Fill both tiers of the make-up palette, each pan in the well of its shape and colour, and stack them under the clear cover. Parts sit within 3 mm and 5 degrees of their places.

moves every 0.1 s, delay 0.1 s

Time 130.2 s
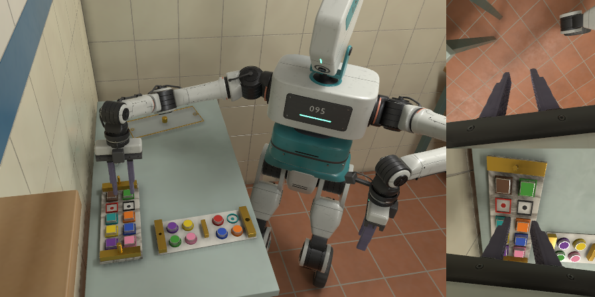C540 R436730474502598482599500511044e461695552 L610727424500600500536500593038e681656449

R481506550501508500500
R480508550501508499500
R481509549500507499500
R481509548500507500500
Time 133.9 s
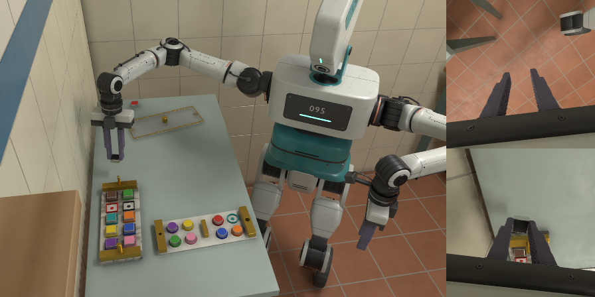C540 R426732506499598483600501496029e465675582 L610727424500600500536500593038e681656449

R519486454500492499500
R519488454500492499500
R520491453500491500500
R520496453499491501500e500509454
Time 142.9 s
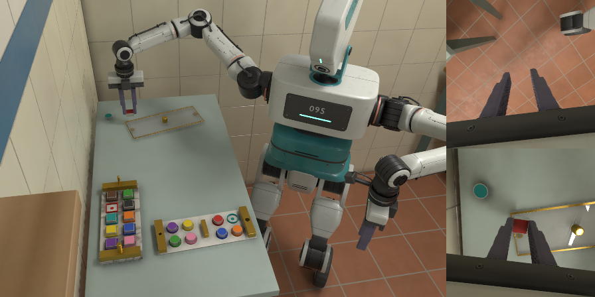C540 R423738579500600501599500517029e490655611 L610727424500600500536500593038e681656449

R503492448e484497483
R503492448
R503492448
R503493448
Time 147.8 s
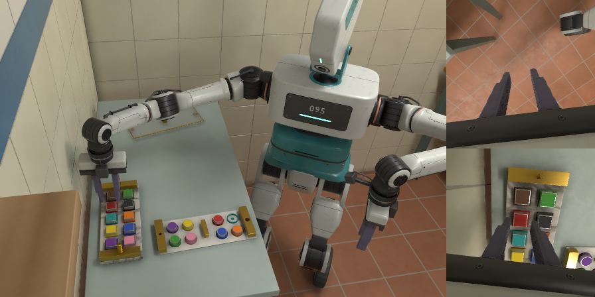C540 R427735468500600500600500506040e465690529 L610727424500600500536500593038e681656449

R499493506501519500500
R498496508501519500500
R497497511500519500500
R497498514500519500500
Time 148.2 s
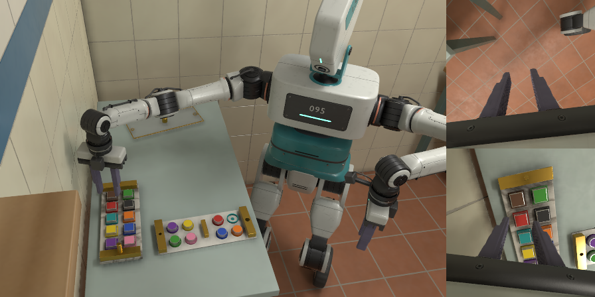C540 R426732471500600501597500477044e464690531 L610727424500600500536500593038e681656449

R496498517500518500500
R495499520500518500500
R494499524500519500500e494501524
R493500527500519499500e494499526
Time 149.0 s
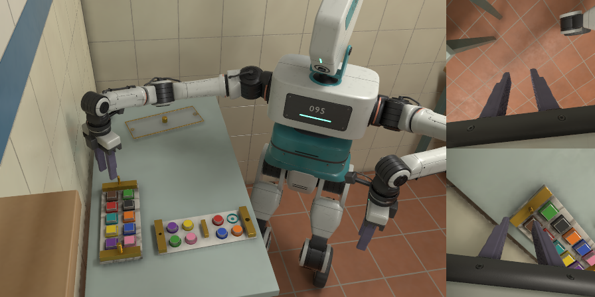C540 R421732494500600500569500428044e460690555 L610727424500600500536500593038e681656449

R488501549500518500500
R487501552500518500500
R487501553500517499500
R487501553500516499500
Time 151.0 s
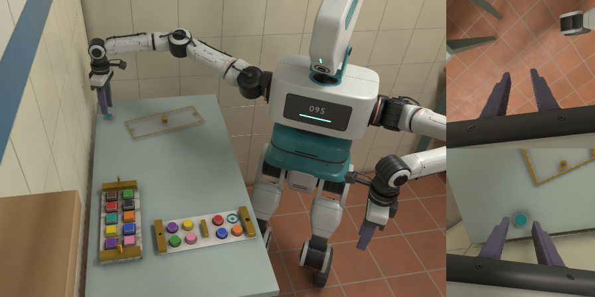C540 R399743593500600500489500401044e474669598 L610727424500600500536500593038e681656449

hold
hold
R500509500
R500518500501500501500
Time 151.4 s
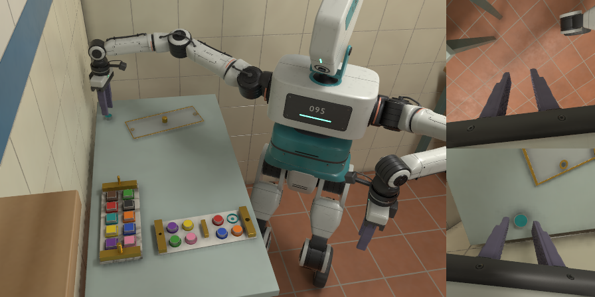C540 R399743593500600500489500401044e474669598 L610727424500600500536500593038e681656449

R500518499
R500512500
R500506500
hold
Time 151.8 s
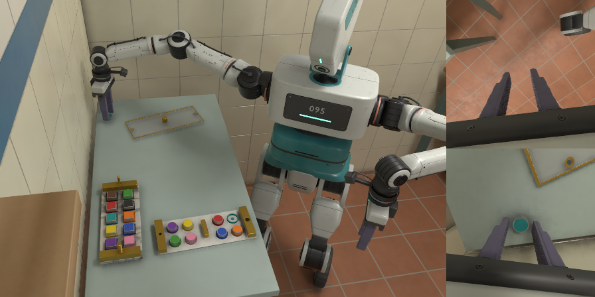C540 R399750593499600501489501401044e473670599 L610727424500600500536500593038e681656449

hold
R500500500500500500480
hold
R500501500
hold
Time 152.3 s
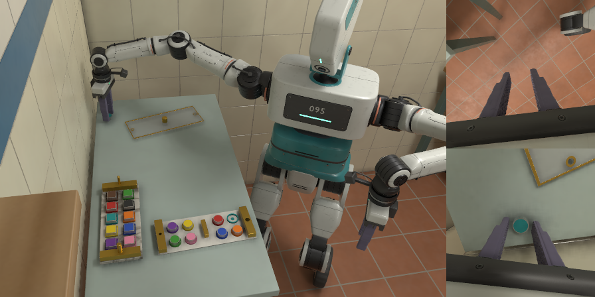C540 R399750593499600501489501401029e473670599 L610727424500600500536500593038e681656449

R500501500500500500492
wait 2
R503494497
R508488492500499499500
R519487481500498500500
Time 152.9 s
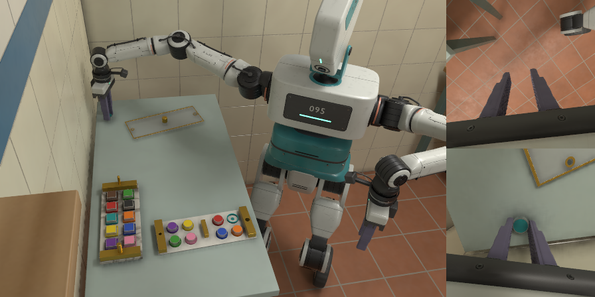C540 R400749592499600501489501401029e475669600 L610727424500600500536500593038e681656449

R530490469500498500500
R537493464500497500500
R539496462499497499500
R539497461499497499500
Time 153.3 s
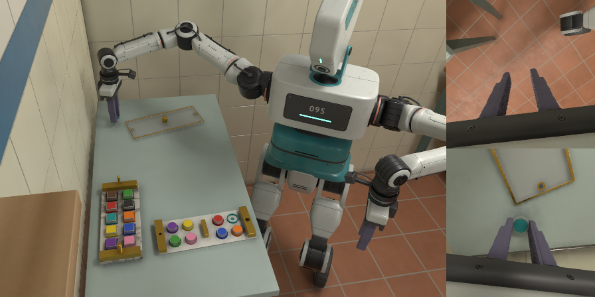C540 R413745578499600502493501400029e482661607 L610727424500600500536500593038e681656449

R539498461499497499500
R539499460499497499500
R539499461499497499500
R539499461500497499500
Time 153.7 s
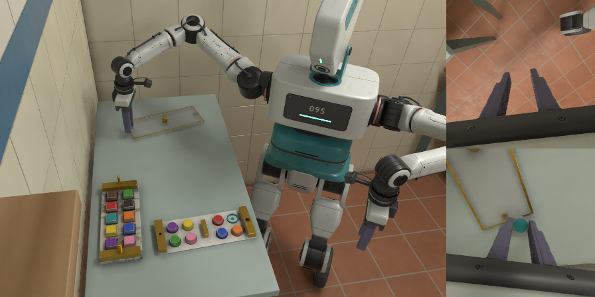C540 R430744561499600501497501400029e485658608 L610727424500600500536500593038e681656449

R539499461500497499500
R538500461499497499500
R538500461499497500500
R539500461499497500500
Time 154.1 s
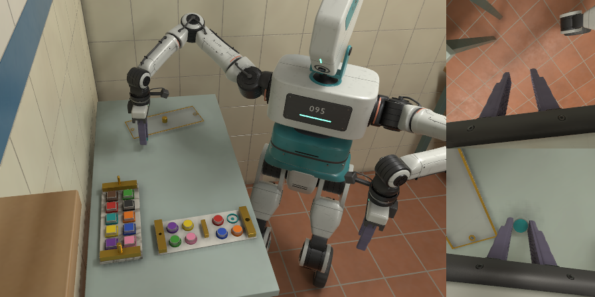C540 R446744543499600501502501400029e483657605 L610727424500600500536500593038e681656449

R539500461500497499500
R538500461500497499500e479517480
R538500461499497499500
R539499461499497499500
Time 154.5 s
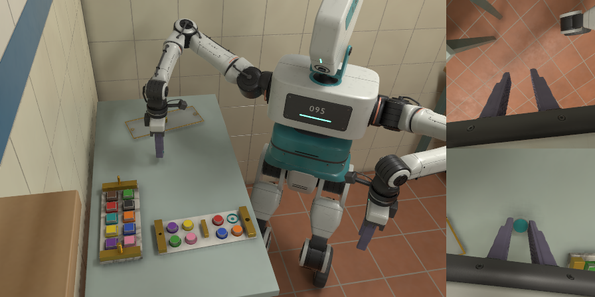C540 R463743526499600501506501400029e474663597 L610727424500600500536500593038e681656449

R539500462500497500500
R538501461500497500500
R538500461500497499500
R539500461500497499500
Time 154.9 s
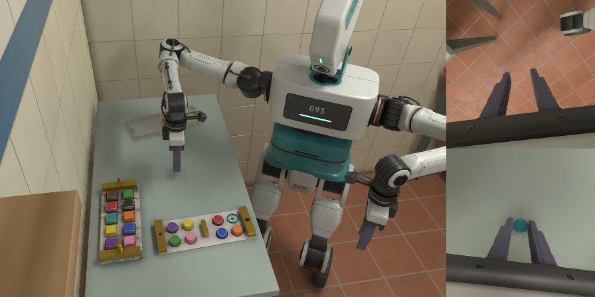C540 R479743508499600501511501401029e463681578 L610727424500600500536500593038e681656449

R539500461499497500500
R539501461499497500500e500539437
R539501461500497500500e504522438
R539500461500496500500e508507439
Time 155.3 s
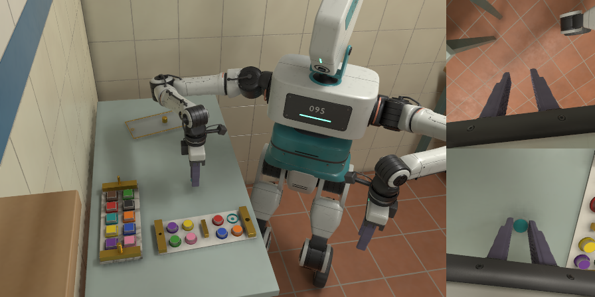C540 R496744491499600501515501401029e461698550 L610727424500600500536500593038e681656449

R539500461500496500500e510497444
R539501462499497499500e513490449
R538501463499497499500e515485453
R533501467499497499500e516487460
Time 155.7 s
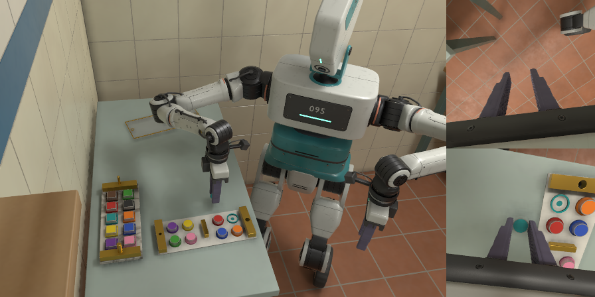C540 R512744474499600501520502402029e467694526 L610727424500600500536500593038e681656449

R527501473e515489469
R518502482499499500500e511493480
R511502490499499500500e506496489
R505502496e502499496
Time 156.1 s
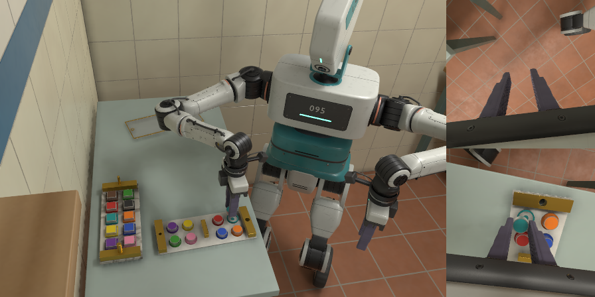C540 R522744463498600501523501403029e472690515 L610727424500600500536500593038e681656449

Re501501499
hold
hold
R500504499
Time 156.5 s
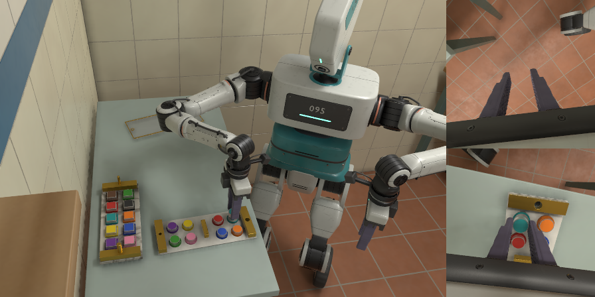C540 R523745462499600501523501403029e472691515 L610727424500600500536500593038e681656449

R500507498
R500508499
R500508500
R500507500
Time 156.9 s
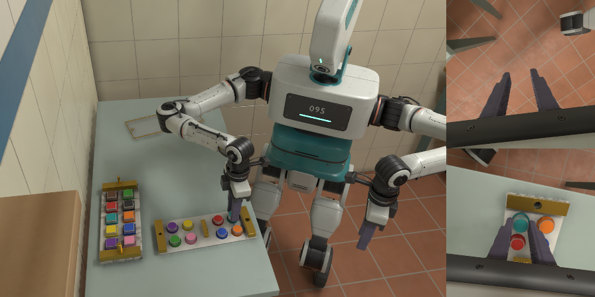C540 R523747462499600500523501403029e472692515 L610727424500600500536500593038e681656449

R500505500
R500503500
hold
hold
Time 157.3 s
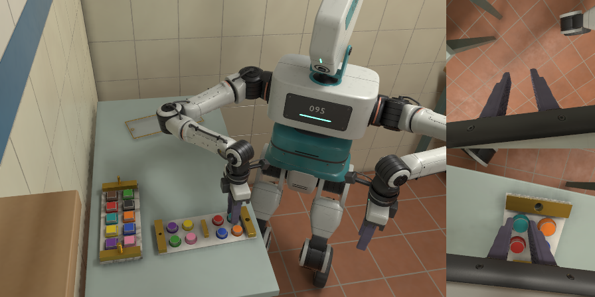C540 R523749462499600500523501403029e472693515 L610727424500600500536500593038e681656449

R500501500500499500510
hold
hold
hold
hold
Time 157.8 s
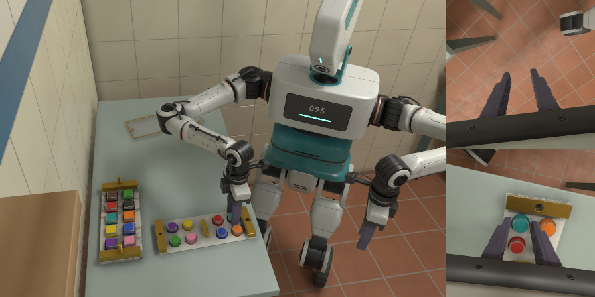C540 R523750462499600500524501403039e472693515 L610727424500600500536500593038e681656449

hold
R500492500
R499484500500499500500
R497478498500494500500
R494478497500488501487
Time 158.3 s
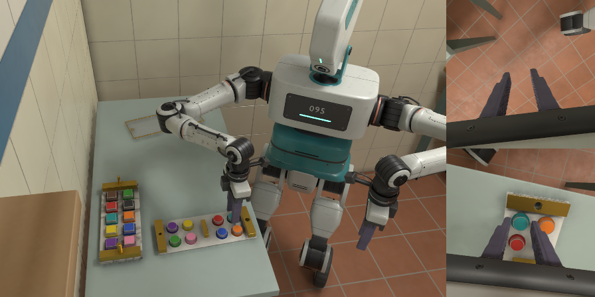C540 R522745462499600500526501403039e472691515 L610727424500600500536500593038e681656449

R492484496499484502500
R491491495499483502500
R490496495499483501500
R491498495499482501500
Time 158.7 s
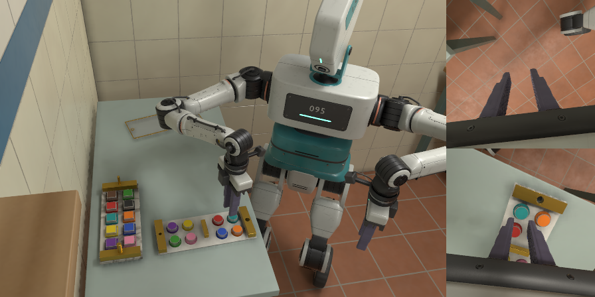C540 R519739460497600499548500412026e471688515 L610727424500600500536500593038e681656449

R491499496499482502500
R491500495499483502500
R491501495499483501500
R492501495498482501500
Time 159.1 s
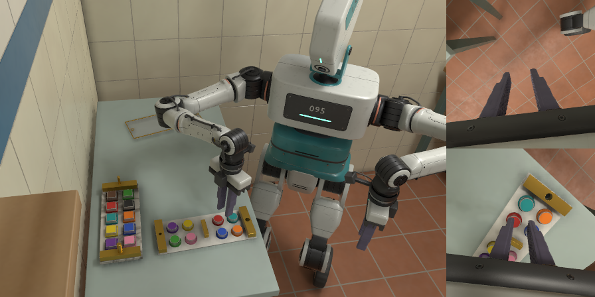C540 R515738458495600496569500428026e470688517 L610727424500600500536500593038e681656449

R492500495498482501500
R491501496498483501500
R491501495498483501500e496498507
R492501495498483501500e497497505
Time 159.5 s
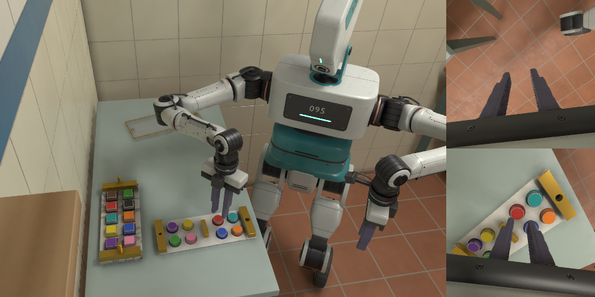C540 R511739456496600492586500449026e469688520 L610727424500600500536500593038e681656449

R492501495498483501500e496498507
R492502495498482501500
R492502495498482501500
R492503496499483500500
